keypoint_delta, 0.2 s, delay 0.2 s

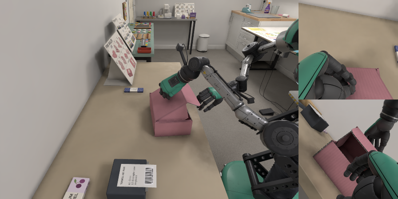R 261 499 686, -61 79 -6, -70 -58 -41, 36, tips 15 20 125, 21 72 125, 4 72 126, -13 72 122, -27 75 109. L 79 400 699, 1 74 67, 90 -30 32, 0, tips 15 -42 124, 22 -52 126, 4 -50 125, -13 -51 121, -26 -52 109. Base. Camera 560, 0 55 84, 100 0 0

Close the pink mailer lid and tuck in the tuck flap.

R480469496514506499514516506t500501500i500500500m500499500r500500500l500499500 L500501500500499500500499500t501497499i499502499m500501500r500500500l498499501 B500500500
